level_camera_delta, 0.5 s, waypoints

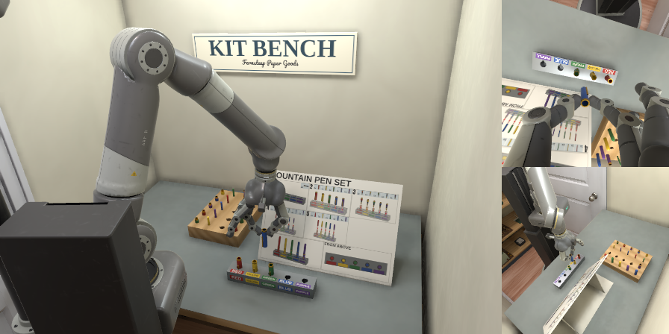R -5 694 951, -7 100 2, -98 -7 18, 10, tips 0 -19 175, 30 95 176, 0 15 177, -30 95 177. Base. Camera 875, -3 45 89, 100 6 0

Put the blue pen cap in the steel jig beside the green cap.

R558542455499459500490t500508497i500500500m500487495r500500500 B500500500
